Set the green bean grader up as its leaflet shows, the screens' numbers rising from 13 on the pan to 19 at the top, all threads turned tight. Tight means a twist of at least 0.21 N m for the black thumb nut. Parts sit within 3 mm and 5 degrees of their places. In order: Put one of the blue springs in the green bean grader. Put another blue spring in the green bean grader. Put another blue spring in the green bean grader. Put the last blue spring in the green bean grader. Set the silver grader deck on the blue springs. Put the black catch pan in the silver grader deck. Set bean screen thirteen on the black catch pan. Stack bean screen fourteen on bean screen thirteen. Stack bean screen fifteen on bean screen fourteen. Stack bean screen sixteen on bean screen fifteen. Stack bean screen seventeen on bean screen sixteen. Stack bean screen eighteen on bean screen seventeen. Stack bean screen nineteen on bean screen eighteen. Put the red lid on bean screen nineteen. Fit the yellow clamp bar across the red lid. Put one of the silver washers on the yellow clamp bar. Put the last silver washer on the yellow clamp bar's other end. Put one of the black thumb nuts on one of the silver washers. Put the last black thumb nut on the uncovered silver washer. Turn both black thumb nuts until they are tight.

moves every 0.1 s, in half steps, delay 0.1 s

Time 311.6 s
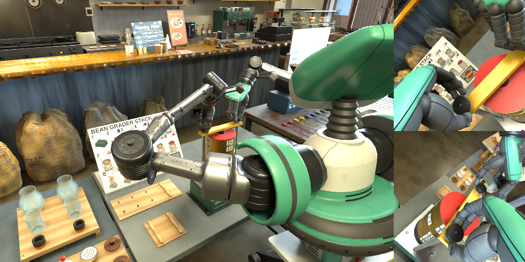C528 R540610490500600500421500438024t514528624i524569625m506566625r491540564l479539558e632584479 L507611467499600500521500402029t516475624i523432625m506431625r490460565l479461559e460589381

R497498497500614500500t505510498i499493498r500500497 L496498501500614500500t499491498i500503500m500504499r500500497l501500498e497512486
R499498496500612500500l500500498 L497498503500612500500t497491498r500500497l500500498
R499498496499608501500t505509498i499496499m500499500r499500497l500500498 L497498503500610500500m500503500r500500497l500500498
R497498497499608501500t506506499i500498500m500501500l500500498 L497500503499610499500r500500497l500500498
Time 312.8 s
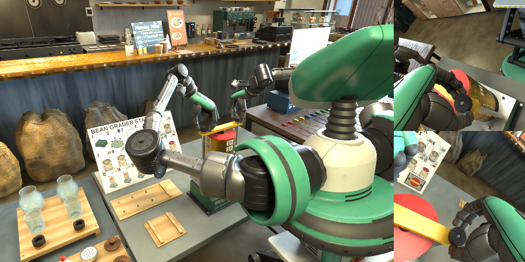C528 R540610490500600499449500586030t512523625i524569625m506567625r490540560l478540554e639563473 L506611467498600500400498491029t519476624i524432625m506432625r490460560l478460554e464594395

R500498503501388501500i500501500 L501496499503390497500
R500500506501392501500t500499500 L500498500503392497500
R500500506500390503500t501500500m500501500r500500502l501499502e482574521 L500498500503390497500t498500500i500498500m500499500r500500502l500500502
R500500503499384501500m500501501r500499503l501499504 L501498499501386499500e495476476
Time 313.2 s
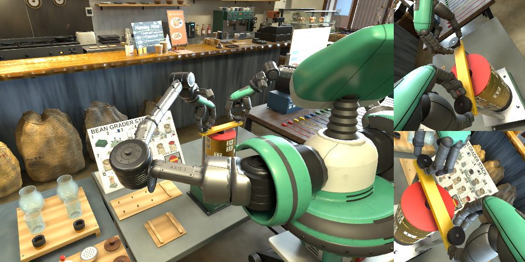C528 R540610490501600500403501523034t513522624i524571625m506570625r490540560l478540554e647574476 L507611467498600500437499422031t519477625i524432625m506430625r490460560l478460554e459592379

R501502501499382501500t502500500m500501501r500500502 L501500499503384500500r500500502
R500498500500382503500t502503500i500496500m501498500r500500505l500500504 L501498501503384500500t498496500i500502501m500502501r500499505l501501504
R499502499499384501500t501505500i500495500m501496500r500501504 L503500500501384499500t498497499i500499500m500501500r500499504
R499500499500394500500m500496500e390496490 L501498501501394499500t499492499i500502500m500503500r500499501l501500501
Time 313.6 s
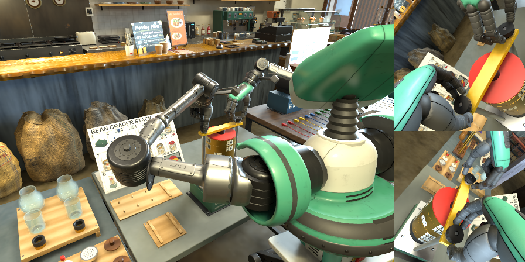C528 R540610490499600501417500444033t515522624i524570625m506570625r490540563l479539558e634585479 L507611467499600500514500401032t517477625i524430625m506430625r490460563l478461557e459588379

R499500499499434499500t500501500i500499500m500499500 L500498500501432501500t499499500i500501500m500501500r500500501l500500501
R501498499499474499500t500504499i500497499m500499499r500500498l500500498 Lt500495500i500503500m500502500r499500500l500500499
Rt500509498i499495498m500497498r500500497 Lt502491498i499505499m500504499r500500498l500500498
R501500499501500499500r500500497l501500497 Lt502488497i499505499m500505498
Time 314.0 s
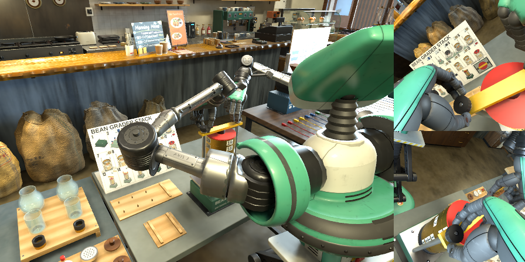C528 R540610490499600499455499411027t515525624i524569626m506567625r490540566l479539559e618585477 L507611467499600502560502420028t514475625i524432625m506432625r490460566l479461559e462585389

R500500500501510499500t501510498i499493499m500496499r500500497 L501500501497510500500r500500497l501500497
R500498500501552499500r500500497l501501498 L500500500497550500500t502489497i500506499m500506498r500500497
R500498500501592499500r500500497l500500498e596500510 L500500500499592501500l501499498e478516431
R503498500500612500500t502511497i499492498r500500497l500500498 L500500500499614501500t501488497i500504499m500504499r500500497l500500498
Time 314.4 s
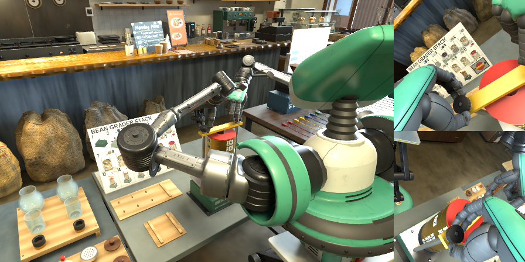C528 R540610490500600500443500418024t514527624i524567626m507565624r490540562l479540556e623585478 L507611467499600500549500413025t515474624i523434625m506433625r490460562l479461556e461586386

R501498499499616501500m500497499l500500498 L500500500500618500500l500500498
R500498500499616501500t503510498r500501497l500501498e585466488 L500500500500616500500r500500497l500500498
R500498500499614501500t504510498i499494498l500501498 L499500501500612500500
R499498499499612501500t505511498m499497500l500501498 L500500503499610499500
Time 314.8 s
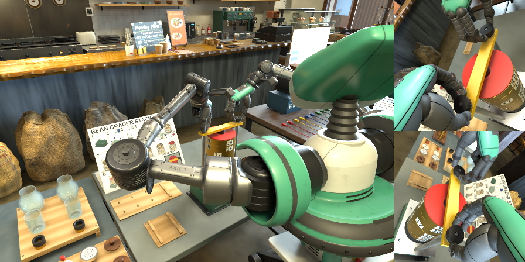C528 R540610490501600500401501485024t513526624i524566625m507565624r490540559l479540554e643582478 L507611467498600500469499405025t515474624i524435625m506434625r491460559l479461553e459591376

R499498499500610500500t505510498m499498500r499501499l500501498 L500500503499612499500t499488497r499499498l500499499
R497498497500612500500i499495499r499501499e479436485 L501500501499614499500e519506572
R497498497500616500500t504508498i499496499 L501500501497616500500t498490498i499503499m500502499r500499499
R497498497501618499500t502503500i500498500m500499500r501500500 L503500503497618500500t499496500i500501500m500501500r500500501
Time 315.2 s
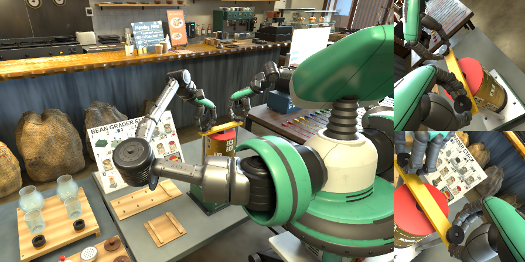C528 R540610490500600499420501561024t513526624i524566625m506564625r490542557l478542551e645571475 L507611467498600500411499455025t516474624i524435625m506434624r490459557l479460552e461593385

R496498499501608499500t500499500i501500500m501500500r501499501l500499501e414454485 L504500501497608500500t500501500i500499500m500499500r501501501l500501501
R496498499501534499500t500499500i500501500m500501500 L501500501500534500500
R497498500501446499500t501499500i500503500m500502500l500500501 L501500501500448500500t499501499i500498500m500497500e480498461
R501498499500396500500t501499500i500504500m500503500 L501498499500398500500t499502500i500498500m500497500
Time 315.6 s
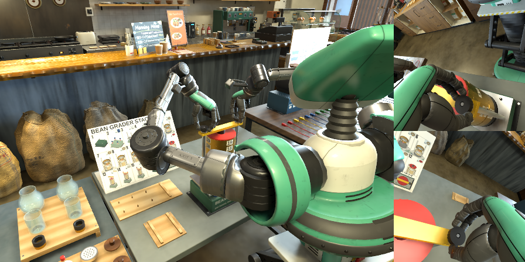C528 R540610490499600500470500595028t512523624i524566625m506566625r491541557l478541552e634563472 L507611467499600501401499515028t517476625i524433625m506434625r491460558l478460553e467594400

R503498500501386501500t500498500m500503500e567552512 L503498497500386500500t500502500i500498500
R503500503501388501500 L501498499501386499500
R500500503500390503500t500499500m500502500r500500501l501499501 L500498500503390497500m500499500r500500501l501500501
R500500503500390503500t501500500i500501500m500502500r500499504l501499503 L499500499503392497500i500499500
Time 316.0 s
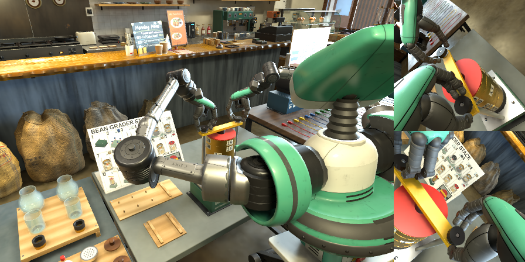C528 R540610490501600500413501548033t513522624i524570625m506569625r491541558l478541552e646572475 L507611467498600500418498442033t516478624i524431625m506431625r491460558l478460553e460593383

R500500503500390503500l500500503e472546514 L501500499501390499500e494480466
R501500501500388503500t502501500m500502500r500498503l500499503 L503498500503388500500m500499500r499500502l500500502
R500500500499386501500m501500500r499500504l500498505 L503498500503386500500t499500500m500499501r499500506l500501504
R497502500499384501500t501503500i500498500m500499500r499501505 L501500499501384499500t499495500i499504500m500504501r499500507l500501506
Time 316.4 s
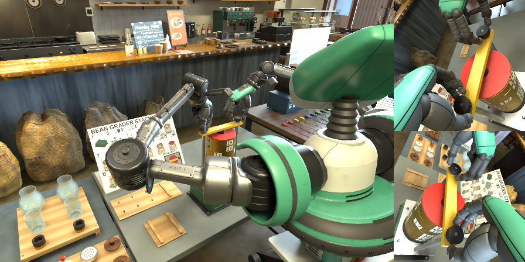C528 R540610490500600501404500472034t514522624i524571625m506571625r491539561l478540555e641582478 L507611467499600500483500401033t516478624i524430625m506430625r491460559l479460554e459589376

R497502500499382501500t501505499m500498500r499501503l500500502e383502494 L500500500501384499500l500500504e522472572
R499500499500434500500t500503500i500498500r500501502l500500501 L500498500501436501500t499499500i499500500m500501500
R500498497500516497500t500501500i500499500m500500501 L500498500499520504500t500496499i500501500m500501499r500500499
R504498499500574497500t500505499i499498499m500498499r500500499l501500499 L501498499497580503500t501491498i500503499m500503498r500500497l501500498
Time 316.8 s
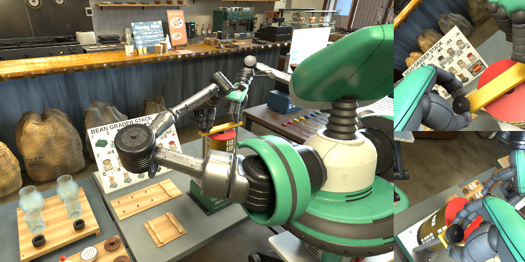C528 R540610490499600500446499416030t515525624i524570625m506570625r490540566l478539559e622584478 L507611467500600501551501414029t515476625i523433625m506432626r490460566l479461559e461585386

R504498499500592500500t501509498i499495499m500496499r500500497l501500497 L500498497499600501500t500488497i500505499m500505498l501500497
R500498500500594500500t501511497i499494499m500495498e585482496 L499498499499602501500r500500497
R499498499499594499500t502509498r500500497l501500497 L496498501499602501500t499490498i500503500m500506499r500500497l501500497
R499498499500594500500t502510498r500500497 L497498503500602500500r500500497
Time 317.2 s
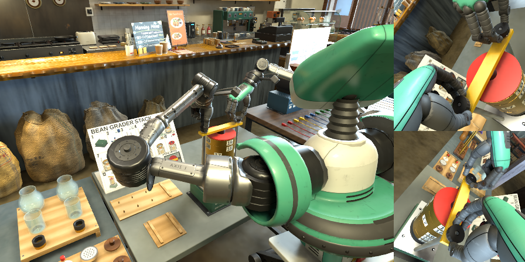C528 R540610490500600500409500460025t514527624i524568625m506567624r490540564l479539557e638583478 L507611467498600499491499400025t517474624i523435625m506432625r490460563l479461557e459589376

R499498499500594500500l501501498 L497498503500602500500r500500497l500500498e503510520
R499498499500594500500r500500497l500500498 L497500503499602499500t497489497r500499497l500500498
R497498500500594500500m500498500l500500498e507446484 L497500503499604499500m500504498r500500498
R496500499500594500500t502505499i500498500m500499500r500500499l500500499 L500500503499604499500t498495499i500501500m500502499
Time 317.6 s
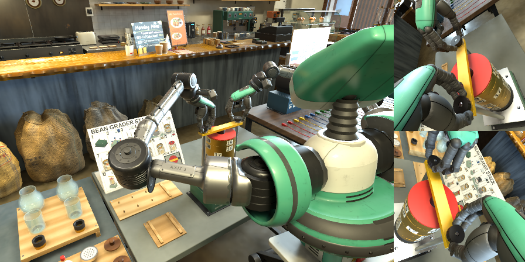C528 R541610490500600500403500526024t513527624i524567625m506566624r490540561l479539555e647576476 L507611467498600500428498431025t519475624i524436625m506434625r490460559l479461554e459592380

R496498499500592500500t501500500i500501500m500501500r500500502l500500501 L500500503500602500500t500501500i500501500m500499500r500500502l500500501
R497498500500546500500t501499500r500500502 L503500503500554500500t499502500i500499500r500500502
R496498501501476499500t501499500i500502500m500502500e504506501 L500500503499476499500t498502500i500498500m500497501
R499500501501426499500t502499500i500503500m500502500 L500500500500420500500t498502500i500498500m500497500
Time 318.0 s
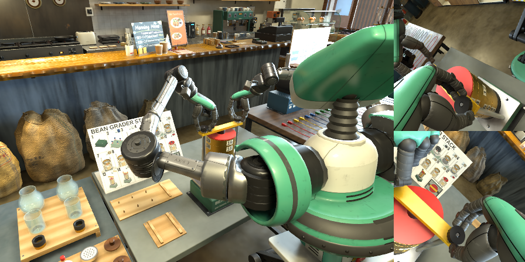C528 R540610490499600499431500573028t512525624i524568625m506567624r490540561l479539555e644567474 L507611467498600501401499484027t521476624i524435625m506434625r490460560l479461554e463593392

R500498500503408500500i500502500 L500498497501402499500t498502500i500497500m500496500e477490424
R501500501501406501500 L501498499501400499500
R501500504501406501500 L500498500501400499500t498500500i500497500m500498500r500500502l501500502
R501502504499406501500e470538513 L501498501503400500500t498499500i500497500r500499504
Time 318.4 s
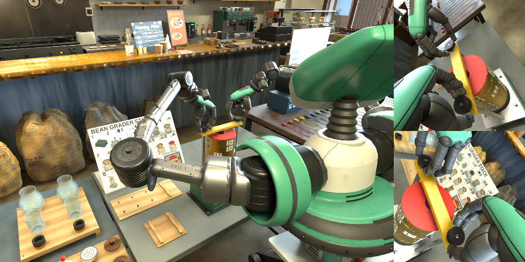C528 R540610490500600500403500523031t514523624i524570625m506569624r490540561l479539555e647575476 L507611467498600500430498429033t518479624i524432625m506429625r490460560l478461555e459592379

R499502501499404501500l501500501 L500498500504400499500t498499500l500500502
R499500499499406501500t500499500i500501500m500501500r500500502l500500502 L501498499503400497500t498500500r500500502l500500502
R499500499500406500500t501500500m500502501r500500504l500500505 L501500499501400499500t499499500i500501500r500500502l500500503e507478532
R500500500501406501500t501501500i500499500m500500501r500500504l500500504 L501500501500398500500t499497500i500502500m500502500
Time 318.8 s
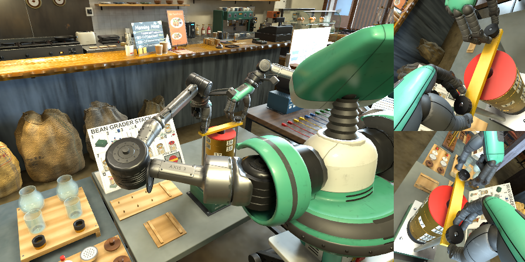C528 R540610490500600500410500457031t514523624i524570625m506569624r490540562l479539556e637583478 L507611467499600500494500400034t516478624i524429625m506429625r490460564l479461557e459589376

R500502500501406501500t501505499i500498500m500499500l500500502 L501500501500398500500t500495499l500500501
R500500500500430500500t500502500m500498500 L503498500500424500500t500497500i500502500m500502500
R499500499499466499500i500501500m500499500 L501498499501462501500i500501500
Rt500504500i500499500m500498500r500501499 L501498499499490501500t500495499i500502499m500502499r500500499l500500499
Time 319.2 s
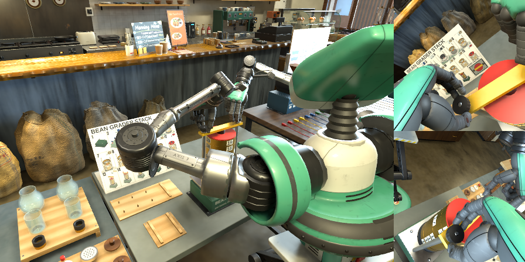C528 R540610490499600500451499413029t515525624i524569625m506569625r490540566l478539559e620585477 L507611467499600501557501418030t515475624i524431625m506431625r490460566l479461559e462585388

Rt501509498i500496499m500496499r500500497l501500497 Lt501490498i499504499m500504499r500500497l501500497
R501498499501500499500t501511498i499495499m500495499 L500500500
Ri499495499m500496499r500500497 Li500503500m500504499r500500497l501499497
Rr500500497l501501497 Lt501486496i500506499m500507498r500500497l500500498
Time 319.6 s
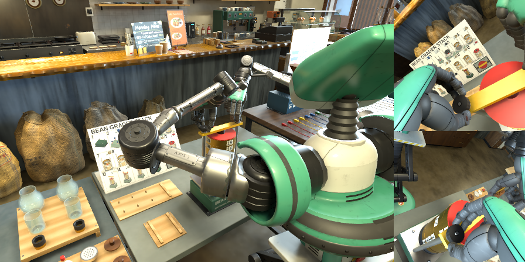C528 R540610490499600499455499411025t514527624i524568625m506567625r491540563l479539557e618585477 L507611467499600500560501420025t515473624i523434625m506432625r491460563l479461557e463584389

Rt502510498i500495499m500496499 Lt502478493i499509498m499510497l500500498
Rr500500497 L500500500500514500500t501480494i499507498m499509497r499500497l500500498
Rr499500497l500500498 L500500500500536500500t501479493i499508497m499509496l500499498
L499500499500552500500t502476492i499509497m500510496r500499497l500499498e485506455
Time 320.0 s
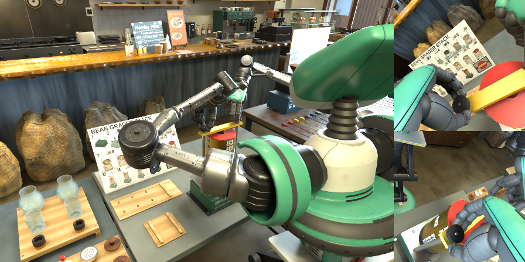C528 R540610490500600500455500411024t514527624i524568625m506566625r491540560l479540554e618584477 L507611467499600500557501418023t516472624i523435625m506433625r490460560l479461554e462585388

Rr500501498l500500498e503492500 L499498499500558500500t501473490i499510497m500511496l500499498
L499498501500560500500t499472490i498511497m500511496r500499498
L499498501500560500500r500499499l500499499
Rt502511497r499501499l500501499 L499498501500560500500t497472489
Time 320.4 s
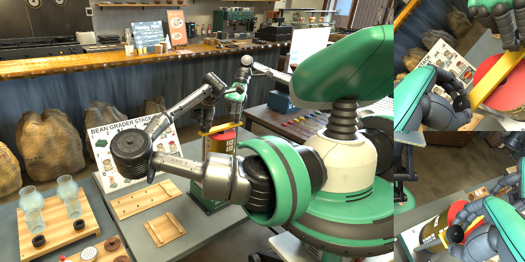C528 R540610490500600500455500411025t514527624i524567625m506566625r490541557l479540552e618583477 L507611467499600500522500403022t519472624i524436624m505434624r490459557l478459552e460586380

L499498501501560501500
L499500501501560501500t495472489r499499499
Rr500502499l500501499 L499498501500560500500
L500498503500550500500t492473489m501510496
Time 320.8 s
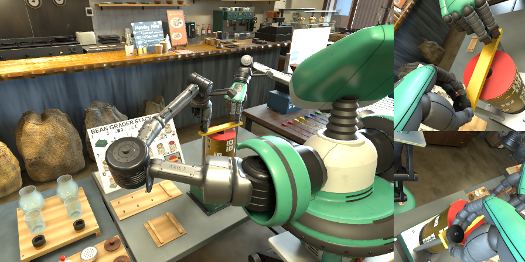C528 R540610490500600500455500411024t514527624i524567625m506566625r490541557l478541551e619584477 L507611467498600500481500402021t521471624i523435625m505435624r490458557l478459551e459589375

L500498503501536499500
L500498503501524499500t489473489
L500500503500522500500
R500500500 L500500500500496500500
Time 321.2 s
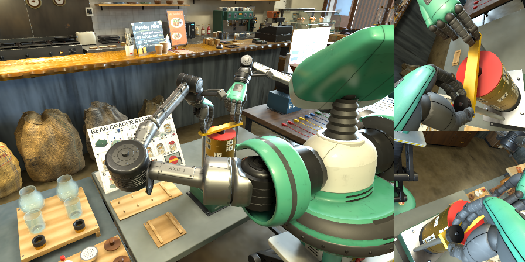C528 R540610490500600500455500411024t514527624i524567625m506566625r490543556l478542551e619584477 L507611467499600500455500411021t522471624i523435625m505435624r490458556l478458551e458591375

Lt487473489
hold
hold
Lt488474489i499511496
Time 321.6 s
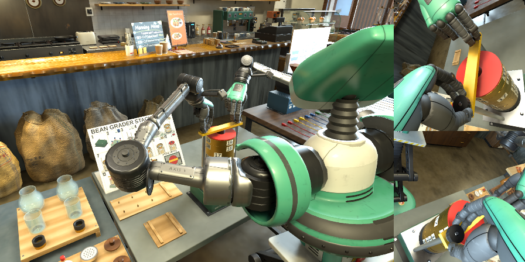C528 R540610490500600500455500411024t514527624i524567625m506566625r490543556l478542551e618584477 L507611466499600500457500409021t520471624i523435625m505434624r490458556l478458551e458591375

L500500500500500500500
Lt487474489
hold
hold
Rt503513497i499494499m500495498l500500501 Lt492479492i499508497m501510496
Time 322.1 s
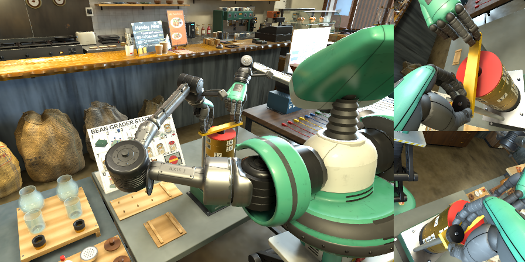C528 R540610490500600500455500411024t514527624i524567625m506566625r490543556l478542551e618584477 L507611466499600500458500409021t519471624i524436624m505434624r490458556l478458551e458591375

Rt504522493i499490498m500491497r500500501 Lt495492498i500503499m501504499
Rt505529489i498486496m499487495 Lt500501500i500499500m500499500
Rt505530489 Lt500501500
Ri498485495m499487494r500500499 Lt499501500i500498500m500498500
Rm500487495 Lt498502500i500498500m500498500
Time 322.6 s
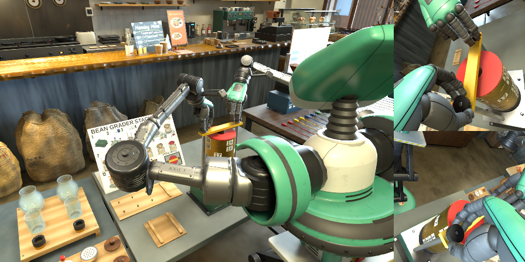C528 R540610490500600500455500411022t515529624i524567625m505565624r490543557l478542551e618584477 L507611466499600500458500409025t521473624i524434624m505432625r490458556l478458551e458591375

Rl501500499 Lt498503500i500496500m500496500
Rt505530488 Lt498503500i500498500m500497500
R501498499500502500500 Lt494502500i500500501m502501501r500502510l501503508
R501498499500522500500 Lt495501500i500502501m502503501
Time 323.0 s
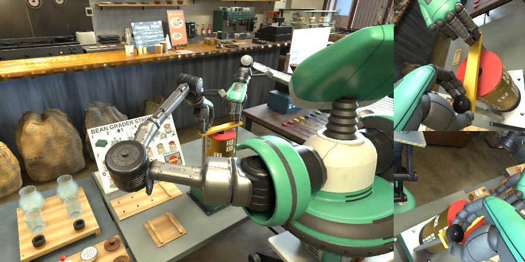C528 R540610490500600500455500411022t515528624i524567625m506564625r490543556l478542551e618584477 L507611466499600500458500409031t519476624i524431624m505429625r490458556l478459551e458591375

R501498499500544500500 Li500503501m501504501
R501498499500556500500 Lt500493499i499502500m500502499r500500502l500500502
R501498499500558500500e562496505 Lt501482496i499506498m500507497r500500498l500499499
R501498499500558500500 Lt502476493i498509497m500510496r500500497l501500497
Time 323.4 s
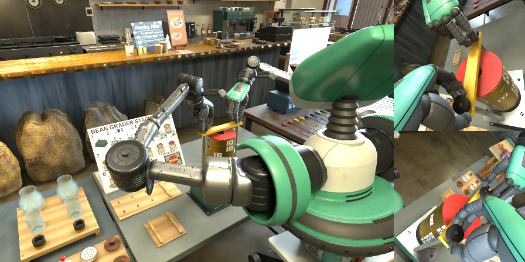C528 R540610490500600500430500428022t514528624i524567625m506564625r490543556l478542551e626584478 L507611467499600500458500409027t515475624i524433625m506432625r490460566l479461559e458591375

R500498497500558500500 Lt502477493i499509497l501499497
R500498497499558501500 Lt503477492i499510497m499511495r500500497
R499498499499558501500e548484494 Lt502478493i499509497m499510496r500500497l501499498
R499498499500558500500 Lt502480494i499508498m500509497l500500498
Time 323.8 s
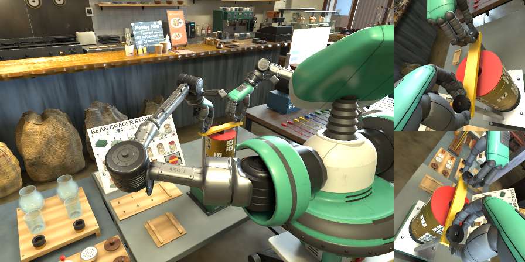C528 R540610490500600500407500463021t513529624i525566625m506564625r490543556l478542551e638583478 L507611466499600500458500409024t515472624i524435625m506433625r490460562l479460556e458591375

R497498497500560500500 Lt502482494i499506498m500508497r500499497l500500498
R497498497500560500500 Lt502484496i499505499m500507498l500500498
R499498499500558500500t510530488 Lt502486497i499504499m500506498r500499497l500499498
R497496500500558500500e514466489 Lt502487497l500499498
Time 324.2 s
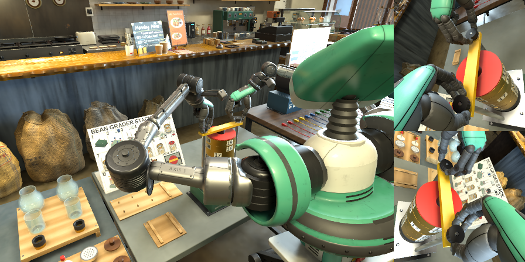C528 R541610490500600499400500504021t510529624i525565625m506564625r490543556l478542551e645579477 L507611466499600500458500409024t515473624i524434625m506433625r490459559l479460553e458591375

R497496500500558500500 Lt502489497i499504499m500505498r500499498
R496496499501546501500t513531488 Lt501490498i499503500m500503499l500499499
R496496499501532501500 Lt501491498i500502500r500499499l500499499
R497498500500522500500 Li500503499m500504499r500499499
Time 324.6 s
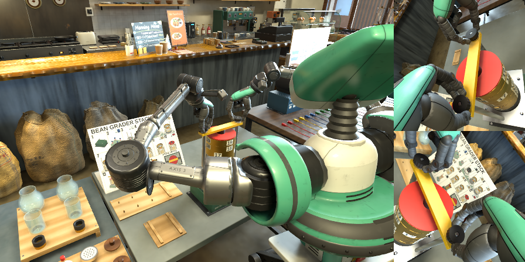C528 R541610490499600500407499538021t509528624i525565624m506564625r490543556l478542551e648573475 L507611466499600500458500409025t515473624i523434625m506432625r490458557l478459551e458591375

R497496500501520499500t515531488i496486496 Lt501492498i500502499
R499500499500494500500
Rt517531488 L500500500
L500500500
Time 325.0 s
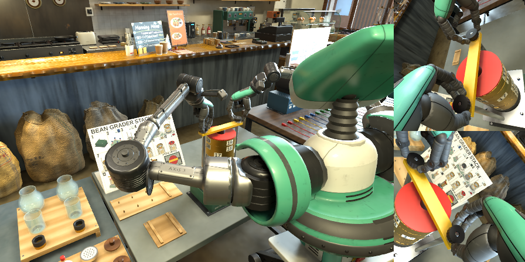C528 R541610490499600499409499541021t510528624i524566625m506564625r490543556l478542551e648572475 L507611466499600500458500409025t515473624i524434625m506432625r490457556l478458551e458591375

hold
hold
R499500499500500500500 Lt502489497i499503499m500504498
hold
Rt516532487 Lt501487497i499505499m500506498
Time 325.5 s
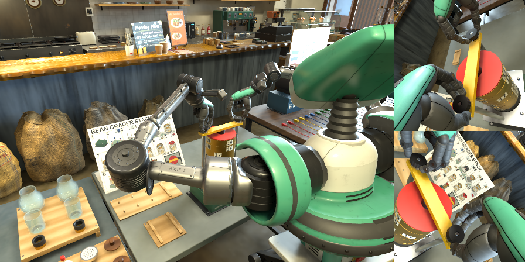C528 R541610490499600499408499539021t511528624i524566625m506564625r490543556l478542551e648573475 L507611466499600500457500409025t515473624i523434625m506432625r490457556l478458551e458591375

Lt501488497
Rt511520494i498490497m500493497 Lt501493498i500503499m500503499
Rt502503500i500498500m500499500 Lt500499500i500500499m500501500
Rt500499500i500501500m500501500 Lt500501500i500499500m500499500
Rt500499500i500502500m500501500 Lt500501500i500498500m500498500
Rt501499500i499502500m500502500 Lt500502500i500497501m500497500
Rt502498500i500503500m500503500 Lt500502500i500497500m500497500
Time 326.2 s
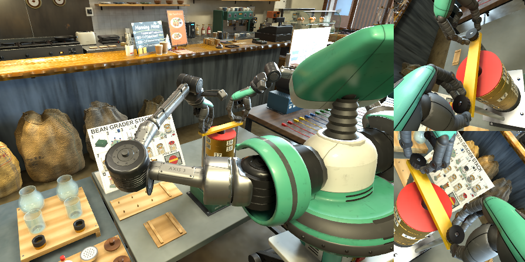C528 R541610490499600499408499540026t510526624i524568625m506566625r490543556l478542551e648573475 L507611466499600500457500409029t515475624i524432625m506431625r490457556l478458551e458591375

Rt503492500i500507500m500508500r500499502l500499502 Lt500506500i500495500m500495500r500501502l500501502
R500498500t505490500i500508500m500510500r500499504l500499503 Li500495500r500501504l500501503
Rt504493500i500504500m500506500r500497505l501498506 Lr500503505l501502506
Rt502499500r500499506l500499504 Li500497500r500501506l501501504
